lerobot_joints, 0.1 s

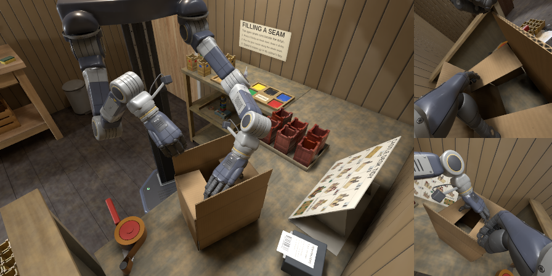R joints 4 45 -24 95 28 -95 25, 536 -16 352, -8 31 -95, 97 25 0, 0, tips 14 41 124, 21 51 125, 4 50 125, -12 51 122, -28 53 110. L joints 12 64 -44 40 70 -72 -67, 656 79 227, 10 2 -100, -24 97 -1, 96, tips 17 25 116, 21 -119 116, 3 -120 117, -13 -120 114, -27 -116 93. Torso joints 743. Base. Camera 1053 -128 862, -69 26 -67, 39 92 -3
{"right_j1.pos": 3.8, "right_j2.pos": 45.1, "right_j3.pos": -23.8, "right_j4.pos": 95.5, "right_j5.pos": 28.0, "right_j6.pos": -94.8, "right_j7.pos": 24.9, "right_grip.pos": 0, "right_thumb_x.pos": 14.1, "right_thumb_y.pos": 40.5, "right_thumb_z.pos": 123.8, "right_index_x.pos": 21.1, "right_index_y.pos": 50.5, "right_index_z.pos": 125.4, "right_middle_x.pos": 4.0, "right_middle_y.pos": 49.5, "right_middle_z.pos": 125.0, "right_ring_x.pos": -12.3, "right_ring_y.pos": 50.8, "right_ring_z.pos": 121.8, "right_little_x.pos": -27.9, "right_little_y.pos": 53.0, "right_little_z.pos": 109.6, "left_j1.pos": 11.8, "left_j2.pos": 63.9, "left_j3.pos": -44.3, "left_j4.pos": 39.5, "left_j5.pos": 70.4, "left_j6.pos": -72.1, "left_j7.pos": -67.2, "left_grip.pos": 100, "left_thumb_x.pos": 16.9, "left_thumb_y.pos": 25.5, "left_thumb_z.pos": 115.8, "left_index_x.pos": 21.2, "left_index_y.pos": -118.9, "left_index_z.pos": 116.3, "left_middle_x.pos": 3.5, "left_middle_y.pos": -119.7, "left_middle_z.pos": 117.2, "left_ring_x.pos": -12.6, "left_ring_y.pos": -119.5, "left_ring_z.pos": 113.5, "left_little_x.pos": -27.3, "left_little_y.pos": -116.1, "left_little_z.pos": 93.2, "t1.pos": 742.6, "forward.pos": 0.0, "left.pos": 0.0, "turn_left.pos": 0.0}

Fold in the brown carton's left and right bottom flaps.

{"right_j1.pos": 1.1, "right_j2.pos": 40.7, "right_j3.pos": -26.5, "right_j4.pos": 100.8, "right_j5.pos": 23.8, "right_j6.pos": -95.1, "right_j7.pos": 29.2, "right_grip.pos": 0, "right_thumb_x.pos": 15.1, "right_thumb_y.pos": 44.4, "right_thumb_z.pos": 122.7, "right_index_x.pos": 21.2, "right_index_y.pos": 49.2, "right_index_z.pos": 125.0, "right_middle_x.pos": 4.0, "right_middle_y.pos": 48.9, "right_middle_z.pos": 124.4, "right_ring_x.pos": -12.3, "right_ring_y.pos": 51.2, "right_ring_z.pos": 121.8, "right_little_x.pos": -27.8, "right_little_y.pos": 53.4, "right_little_z.pos": 109.6, "left_j1.pos": 11.5, "left_j2.pos": 63.9, "left_j3.pos": -44.4, "left_j4.pos": 38.6, "left_j5.pos": 70.3, "left_j6.pos": -72.1, "left_j7.pos": -67.0, "left_grip.pos": 100, "left_thumb_x.pos": 19.7, "left_thumb_y.pos": 26.3, "left_thumb_z.pos": 114.8, "left_index_x.pos": 21.3, "left_index_y.pos": -118.9, "left_index_z.pos": 116.4, "left_middle_x.pos": 5.8, "left_middle_y.pos": -118.7, "left_middle_z.pos": 117.6, "left_ring_x.pos": -12.6, "left_ring_y.pos": -119.5, "left_ring_z.pos": 113.5, "left_little_x.pos": -30.8, "left_little_y.pos": -119.2, "left_little_z.pos": 90.1, "t1.pos": 742.4, "forward.pos": 0.0, "left.pos": 0.0, "turn_left.pos": 0.0}
